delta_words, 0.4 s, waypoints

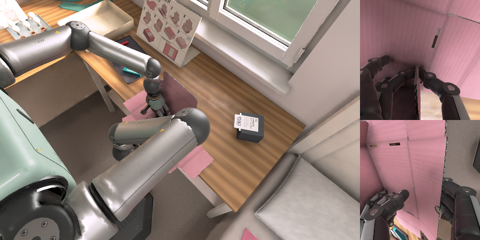R -112 881 354, 31 84 44, -63 53 -57, 41, tips 0 -30 145, 23 28 147, 0 29 147, -23 30 148. L -98 896 544, 0 100 1, -79 -1 61, 0, tips 0 4 144, 23 -61 146, 0 -10 142, -23 -62 147. Base. Camera 1696, 3 87 49, 100 -3 0

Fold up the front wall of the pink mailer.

R right 25 up 29 away 24 tipnear 12 tipleft 14 close 2t500500500i500500499m500497500r500497499 L left 2 down 18 away 1 tipaway 2 tipleft 2t500485493i500501503m500521490r500506501 B500500500
